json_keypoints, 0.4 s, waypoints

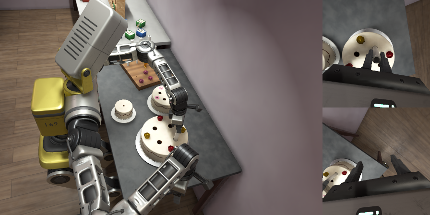R 359 -404 269, 12 -8 -99, -57 -82 0, 80. L 464 -95 188, 19 -9 -98, -46 -89 0, 20. Base. Camera 105 -681 1062, 26 62 -74, 96 -23 14
{"right": {"points": [345.3, -394.4, 388.2, 388.1, -362.7, 269.6, 330.7, -444.5, 269.1]}, "left": {"points": [441.3, -83.4, 305.0, 454.5, -112.5, 187.7, 472.6, -77.1, 187.7]}, "base": [0.0, 0.0, 0.000]}

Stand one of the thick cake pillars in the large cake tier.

{"right": {"points": [345.9, -394.3, 387.7, 388.5, -362.5, 269.1, 331.2, -444.4, 268.7]}, "left": {"points": [441.8, -83.3, 248.9, 456.4, -108.9, 131.5, 471.0, -80.3, 131.4]}, "base": [-0.2, 0.0, 0.000]}
